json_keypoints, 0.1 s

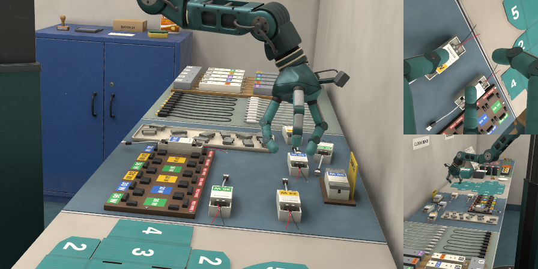R 293 -534 140, -29 -42 -86, -96 13 26, 62, tips 0 -40 152, 34 20 152, -34 20 153. Base. Camera -401 -1351 462, 49 82 -28, 86 -50 5
{"arm": {"points": [327.8, -483.2, 242.8, 332.5, -539.5, 129.2, 253.8, -528.6, 150.3], "thumb": [0.0, -39.6, 152.3], "index": [33.9, 19.5, 152.0], "middle": [-34.3, 19.8, 152.6]}, "base": [0.0, 0.0, 0.000]}

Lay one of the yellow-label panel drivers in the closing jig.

{"arm": {"points": [327.7, -483.4, 239.6, 332.4, -539.6, 126.0, 253.9, -528.9, 147.1], "thumb": [0.0, -40.1, 152.2], "index": [34.2, 19.7, 152.0], "middle": [-34.5, 20.1, 152.5]}}
